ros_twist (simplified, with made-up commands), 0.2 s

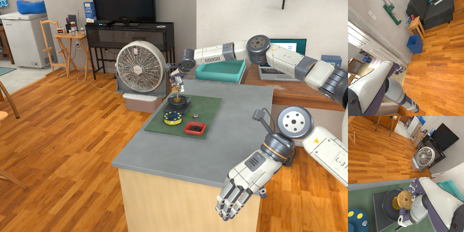R 440 -852 118, 0 0 -100, 10 -100 0, 31, tips 15 15 110, 16 78 110, 6 45 64, -10 43 57, -22 41 52. L 623 48 219, 0 0 -100, -100 0 0, 96, tips 15 12 123, 21 -106 124, 4 -106 125, -13 -107 122, -28 -104 102. Base. Camera 940 478 729, -30 -83 -47, -93 36 -4

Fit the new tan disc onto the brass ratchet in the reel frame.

right_twist: {linear: {x: -0.002, y: -0.003, z: -0.020}, angular: {x: 0.00, y: 0.00, z: 0.00}}
right_gripper: {position: 0.027}
right_thumb: {thumb_x: 0.000, thumb_y: 0.000, thumb_z: 0.000}
right_index: {index_x: 0.000, index_y: 0.000, index_z: 0.000}
right_middle: {middle_x: 0.000, middle_y: 0.000, middle_z: 0.000}
right_ring: {ring_x: 0.000, ring_y: 0.000, ring_z: 0.000}
right_little: {little_x: 0.000, little_y: 0.000, little_z: 0.000}
left_twist: {linear: {x: 0.000, y: 0.000, z: 0.000}, angular: {x: 0.00, y: 0.00, z: 0.00}}
left_gripper: {position: 0.096}
left_thumb: {thumb_x: 0.000, thumb_y: 0.000, thumb_z: 0.000}
left_index: {index_x: 0.000, index_y: 0.000, index_z: 0.000}
left_middle: {middle_x: 0.000, middle_y: 0.000, middle_z: 0.000}
left_ring: {ring_x: 0.000, ring_y: 0.000, ring_z: 0.000}
left_little: {little_x: 0.000, little_y: 0.000, little_z: 0.000}
cmd_vel: {linear: {x: 0.000, y: 0.000}, angular: {z: 0.00}}
